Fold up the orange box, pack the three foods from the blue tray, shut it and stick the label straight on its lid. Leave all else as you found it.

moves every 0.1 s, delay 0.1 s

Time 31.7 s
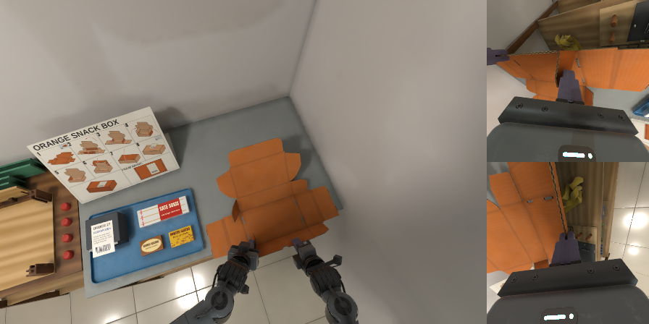C568 R548739263482581555526558423003e566647156 L508734261527585545404522516000e428650186 E512568

L473475476504499500500e467487478
L462492469512498500500
L461515470521497500500
L463526470523497500500
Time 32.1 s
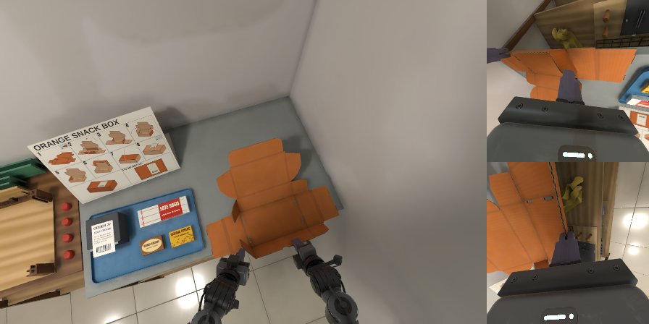C568 R548739263482581555526558423003e566647156 L497729251526578557403520517000e419646179 E512568

L466529473522497501500
L476534483515497501500
L489538493508499500500
L495538503
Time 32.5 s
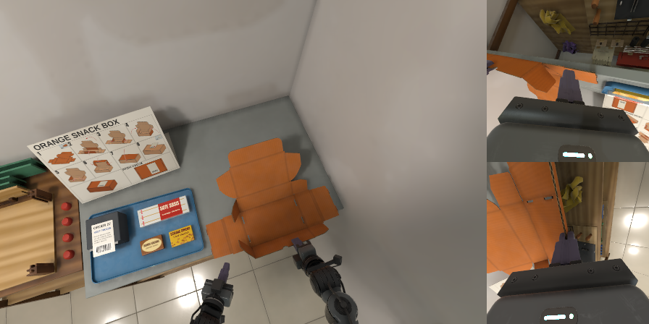C568 R548739263482581555526558423003e566647156 L484744241523560577403514517000e420644175 E512568

L496533507
L494520514
L493506518
L492493517498500500500
